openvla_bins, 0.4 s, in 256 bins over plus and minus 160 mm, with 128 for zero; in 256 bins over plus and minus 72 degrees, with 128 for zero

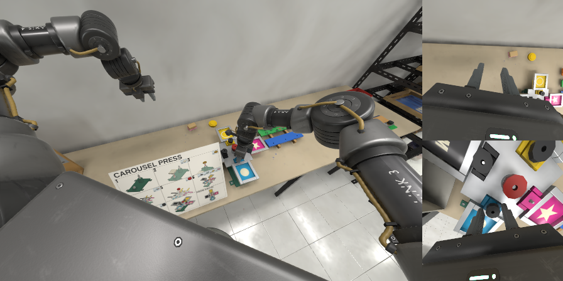R 148 84 725, 0 62 78, 41 -72 56, 38. L -280 -188 625, -4 20 98, 99 -13 6, 38. Base. Head 20 52. Camera 728, 0 -62 -78

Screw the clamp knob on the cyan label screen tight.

128 128 128 128 107 101 5 128 128 128 128 128 128 88 128 128 128 128 128
